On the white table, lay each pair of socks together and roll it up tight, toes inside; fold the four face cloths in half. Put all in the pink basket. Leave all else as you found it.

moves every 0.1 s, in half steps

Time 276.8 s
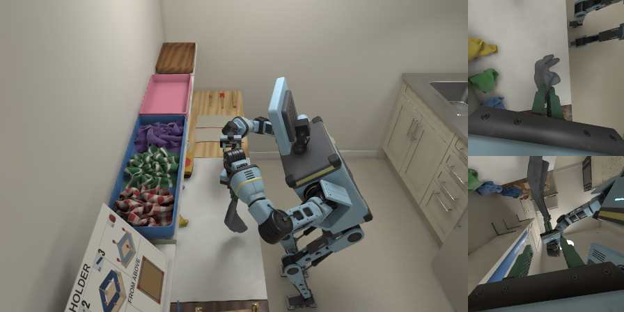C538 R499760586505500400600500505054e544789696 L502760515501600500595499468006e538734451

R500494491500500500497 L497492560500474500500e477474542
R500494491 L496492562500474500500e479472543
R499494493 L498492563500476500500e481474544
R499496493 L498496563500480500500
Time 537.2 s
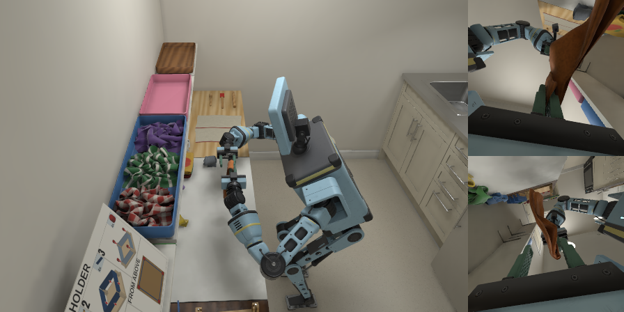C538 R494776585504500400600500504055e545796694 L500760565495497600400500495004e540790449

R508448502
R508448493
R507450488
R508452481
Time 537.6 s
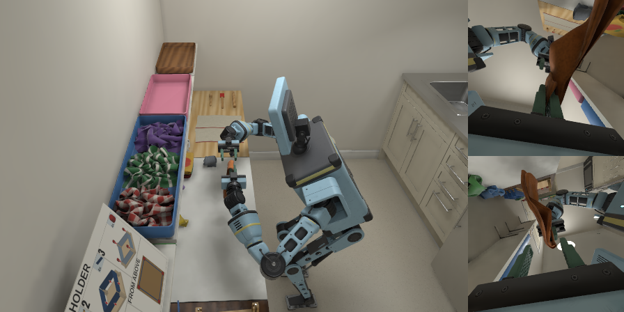C538 R496765584504500400600500504055e543791694 L500760565495497600400500495004e540790449

R509454480
R508462486
R505472491
R503488495
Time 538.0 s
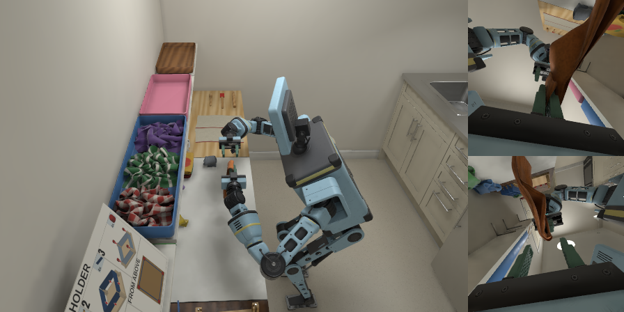C538 R498758581504500400600500504055e539787693 L500760565495497600400500495004e540790449

hold
R500500500
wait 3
R500500491
R501502482
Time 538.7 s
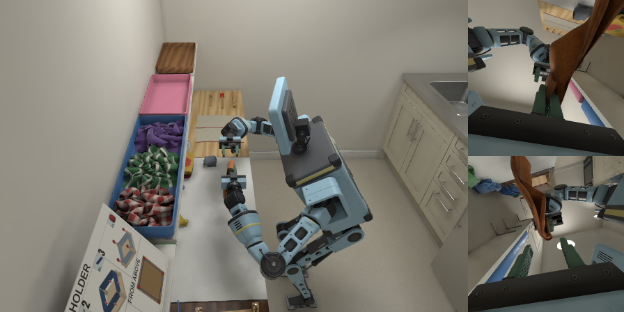C538 R498758580504500400600500504055e539787692 L500760565495497600400500495004e540790449

R501502473
R501502469498500499497
R503502465
R503502465
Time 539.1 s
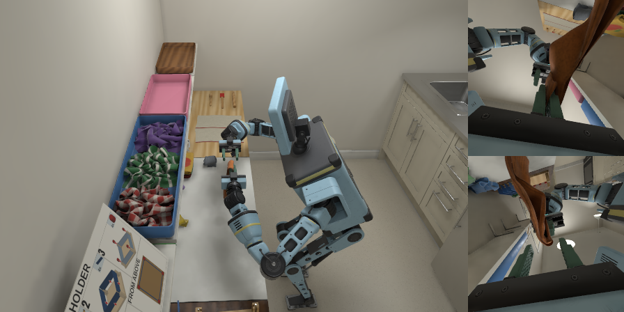C538 R498758573505499400600500505052e535787689 L500760565495497600400500495004e540790449

R503502470
R501502473500500500497e484492487
R501502480
R500500487500500500497
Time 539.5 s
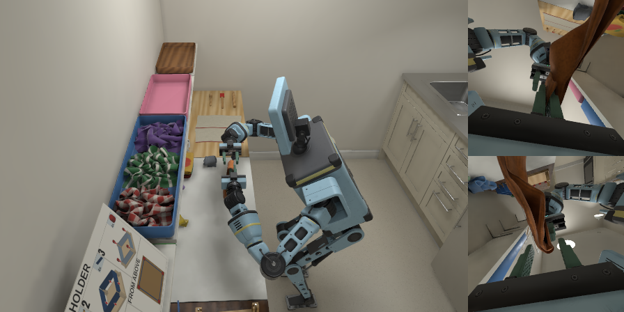C538 R499759567505499400600499505049e532786686 L500760565495497600400500495004e540790449

R502500492
R499500497500500500497
hold
R499500502500500500497
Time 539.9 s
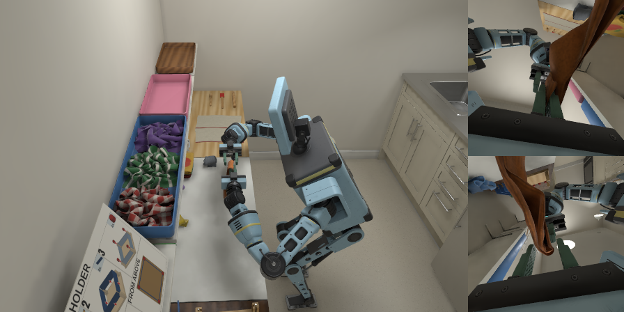C538 R499759566505500400600499505043e531786685 L500760565495497600400500495004e540790449

hold
R500500500500500500497
hold
R500500500500500500497
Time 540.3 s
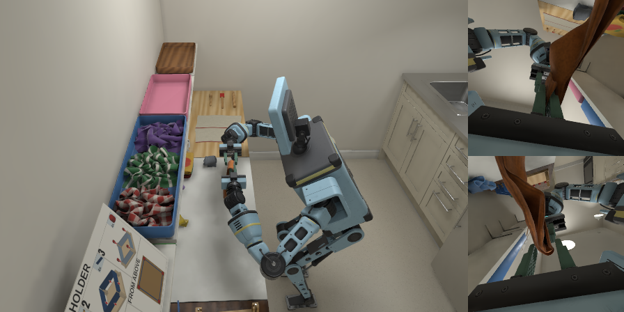C538 R499759566505499400600499505037e531786685 L500760565495497600400500495004e540790449

R500500500
R500500500500500500497
hold
hold
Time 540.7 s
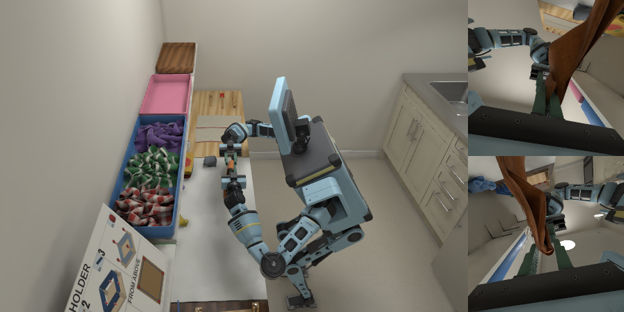C538 R499759566505500400600499505031e531786685 L500760565495497600400500495004e540790449

R500500500500500500497
hold
hold
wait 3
R500500500500500500497
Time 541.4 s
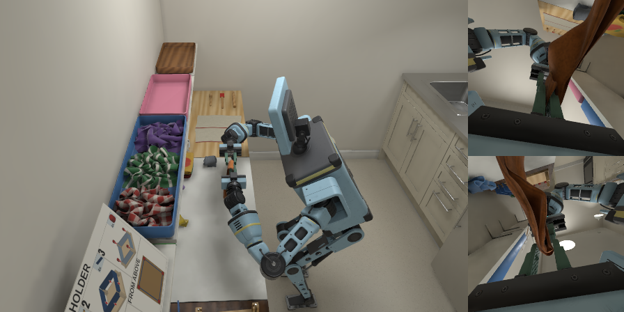C538 R499759566505500400600499505028e531786685 L500760565495497600400500495004e540790449

R500500500500500500508
R500500500500500500497
hold
R500500500500500500497
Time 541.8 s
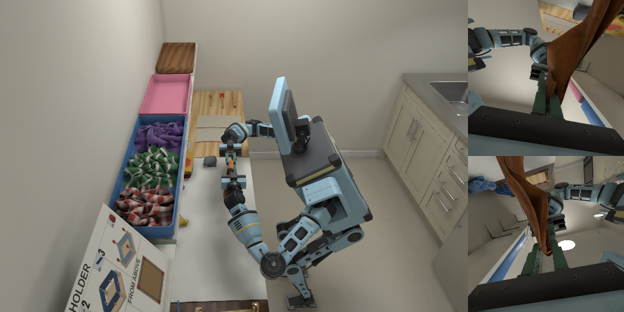C538 R499759566505500400600499505019e531786685 L500760565495497600400500495004e540790449

hold
R500500500500500500497
hold
R500500500500500500497
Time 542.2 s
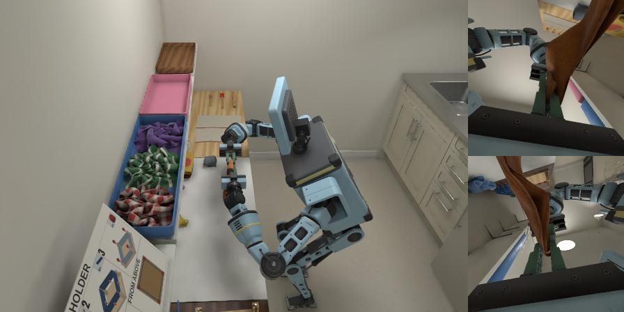C538 R499759566505500400600499505014e531786685 L500760565495497600400500495004e540790449

hold
hold
hold
R500500500500500500497
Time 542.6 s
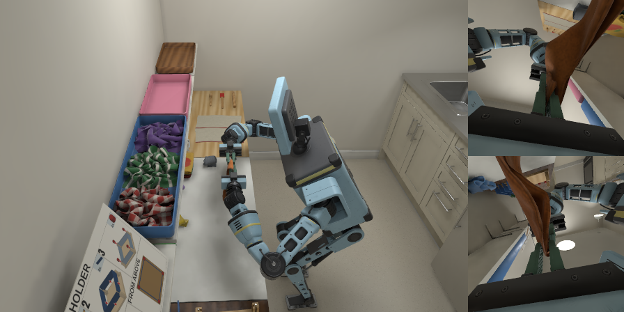C538 R499759566505500400600499505011e531786685 L500760565495497600400500495005e540790449

R500500500500500500508
R500500500500500500497 L500500500
hold
hold
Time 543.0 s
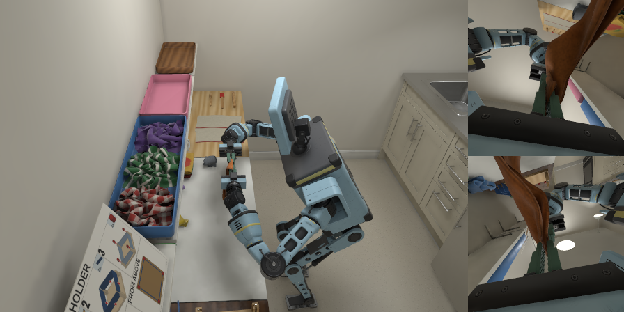C538 R499759566505500400600499505008e531786685 L499760565495497600400500495005e540790449

L502500501502500501508
hold
L500500500500502500500
hold
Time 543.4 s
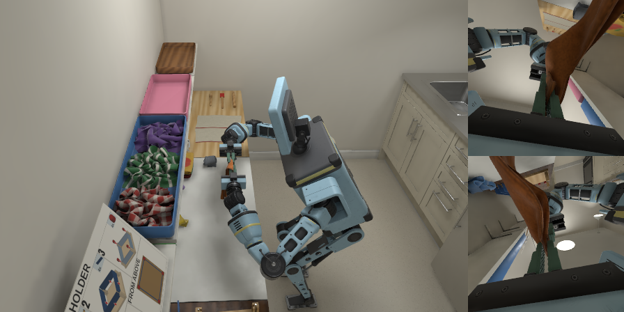C538 R499759566505500400600499505008e531786685 L499760565496497600400500496005e540790449

hold
hold
hold
hold
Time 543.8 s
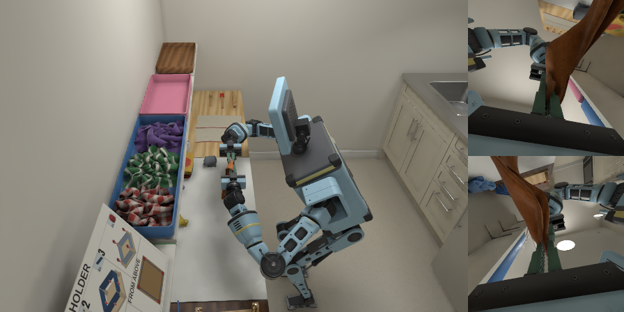C538 R499759566505500400600499505008e531786685 L499760565496497600400500496005e540790449

hold
hold
hold
L502500501500500500510
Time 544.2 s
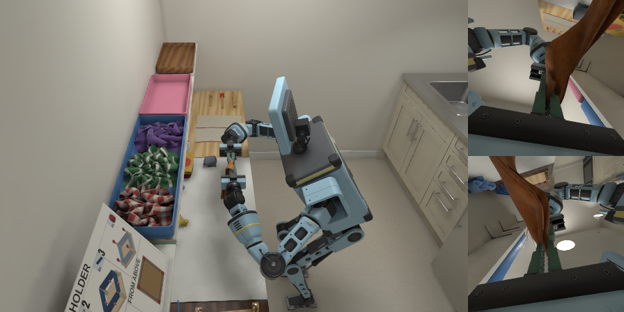C538 R499759566505500400600499505008e531786685 L499760565496497600400500496005e540790449

L502500501500500500509
hold
R500500500500500500497
L498500495
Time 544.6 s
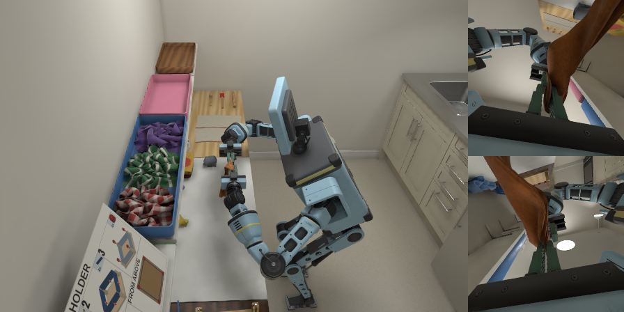C538 R499759566505499400600499505006e531786685 L500760565496497600400500496014e540790449

L499500488
L501500480
L501500473
R500500500500500500508 L500502470
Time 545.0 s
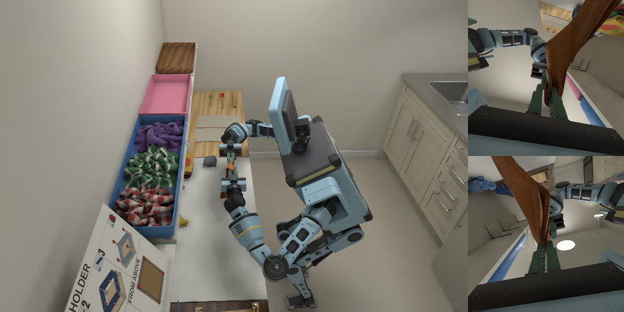C538 R499759566505499400600499505006e531786685 L500760560496497600400500496014e543791447

L501502469
L501502469
L501500469
L501500473
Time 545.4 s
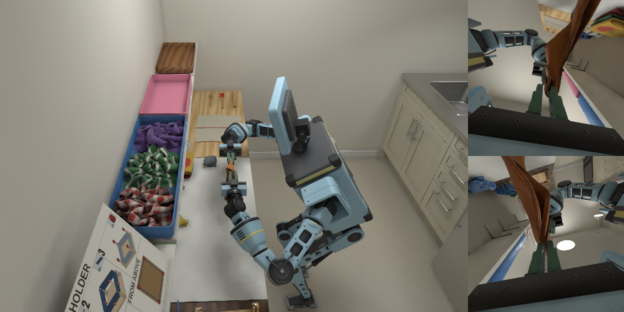C538 R499759566505499400600499505007e531786685 L500760553496497600400500496014e547792443

L500500479
L499502488
hold
L500500500
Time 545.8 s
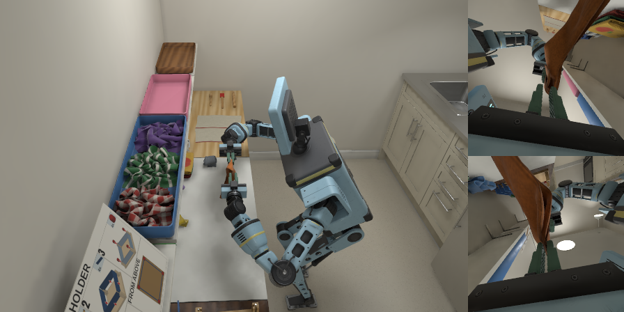C538 R499759566505499400600499505007e531786685 L500760551496497600400500496014e549792442

hold
hold
hold
hold
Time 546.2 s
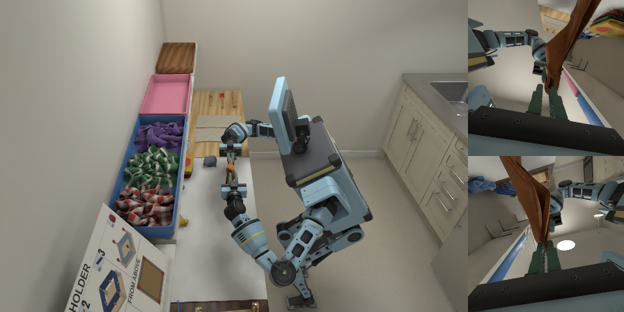C538 R499759566505500400600499505007e531786685 L500760551496497600400500496014e549792442

hold
hold
hold
hold
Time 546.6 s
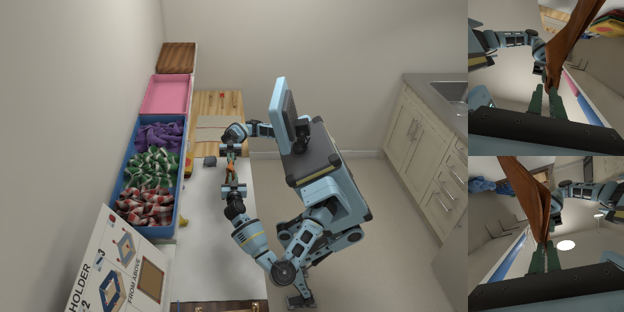C538 R499759566505499400600499505007e531786685 L500760551496497600400500496014e549792442

hold
hold
hold
hold
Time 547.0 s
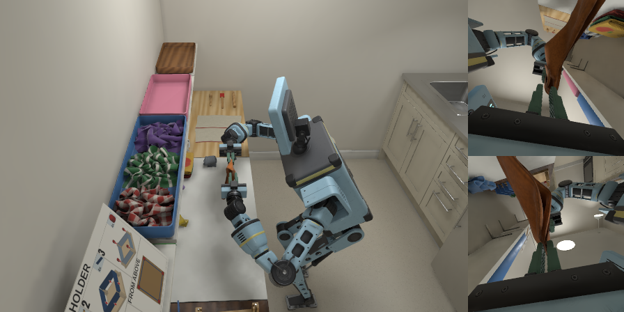C538 R499759566505499400600499505007e531786685 L500760551496497600400500496014e549792442

hold
hold
hold
hold
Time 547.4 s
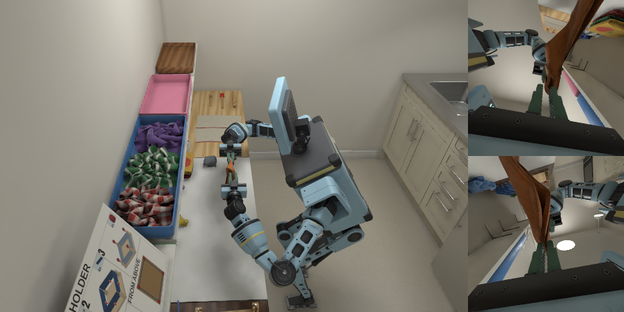C538 R499759566505499400600499505007e531786685 L500760551496497600400500496014e549792442

R500500500500500509500
R500500500499500518500 L499500497500500500503
R500500500498502524500
R501500498498502529500 L499498497
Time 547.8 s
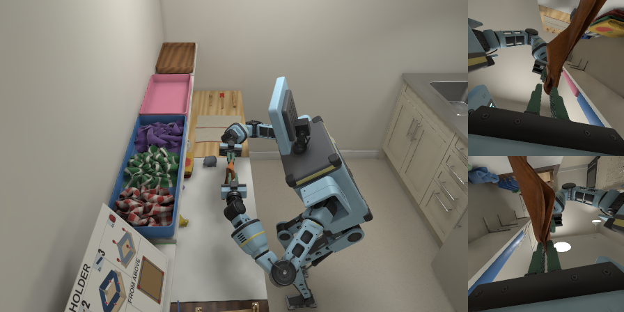C538 R499759566504499400599514504007e531788685 L500760551496497600400500496017e549792442

R501500498498500533500
R500500500498500533500 L499498497500500500504
R500500500498502533500
R500500500498502533500
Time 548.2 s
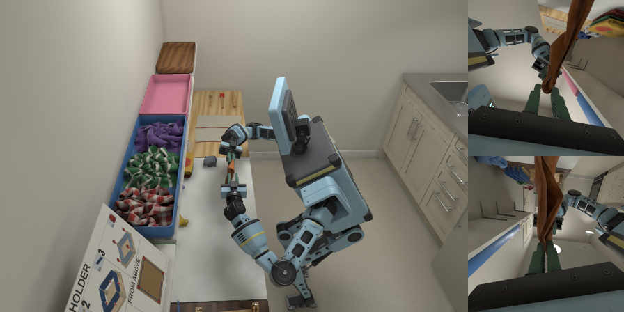C538 R499759566504499400592538503006e531791684 L500760550496497600400500496021e549792442

R500500500498502533500 L501498498
R499500502498502533500 L499498497498500499503
R500502500498500533500
R500500500498500533500 L498500499
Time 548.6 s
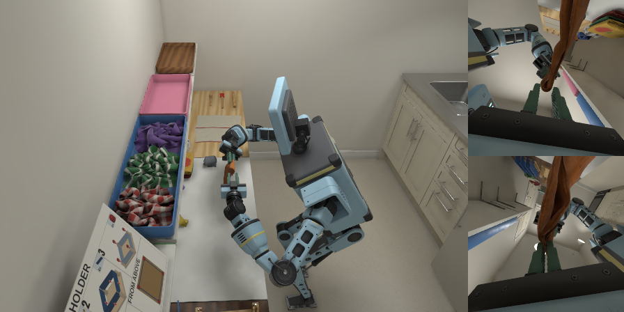C538 R499759566504498400580560502006e532794682 L500760550496497600400500496024e549791442

R500500500498502533500e500508496
R500500500498502533500 L501498498500500500504e500492496
R500500500498500533500 L501498498
R500500500498500533500 L499498497
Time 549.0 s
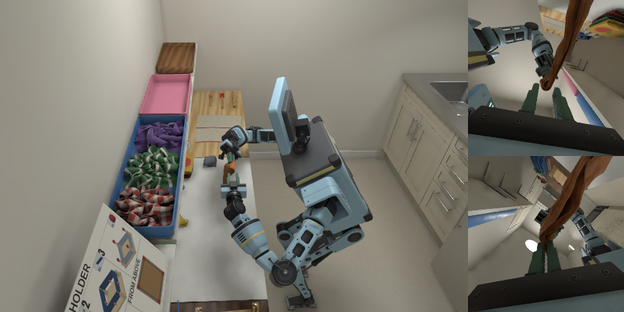C538 R499759566504497400563578500006e532796681 L500759550496498600400500496028e549790441

R500500500498502533500 L497498496
R500500500498502533500 L499498497500500500504
R500500500498500533500
R500500500498500533500 L499498497
